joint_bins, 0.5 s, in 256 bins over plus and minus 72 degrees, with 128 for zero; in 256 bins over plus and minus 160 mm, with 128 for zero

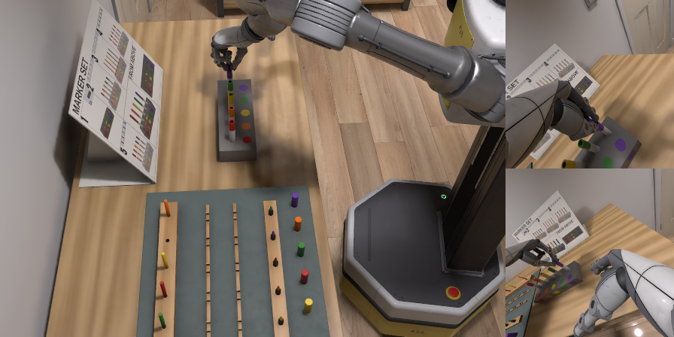R joints 30 81 -40 118 -87 28 -103, 526 -187 139, -2 90 -43, 91 -16 -38, 104, tips 9 -10 133, 25 112 135, 6 113 135, -11 113 131. L joints 115 33 -114 88 -102 42 -100, 669 -29 135, 5 -1 -100, -98 20 -5, 1, tips 17 -41 134, 26 -56 136, 7 -58 136, -11 -44 65. Torso joints 659. Base. Camera 460 1104 1145, 8 -62 -78, -99 -13 0

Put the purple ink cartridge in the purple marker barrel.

128 128 128 128 128 128 128 255 128 128 128 128 128 128 128 128 128 128 128 128 128 128 128 128 128 128 128 52 127 136 128 128 117 128 128 119 128 128 129 131 128 128 128 128
